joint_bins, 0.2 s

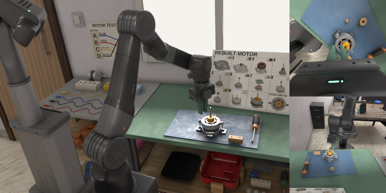R joints 14 38 84 0 58 108, 537 -184 126, 0 0 -100, 85 -52 0, 16. Torso joints 394. Base. Camera -550 -576 813, 75 48 -45, 48 -87 -13

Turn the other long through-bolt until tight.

131 128 129 128 128 45 38 128 128 128 128
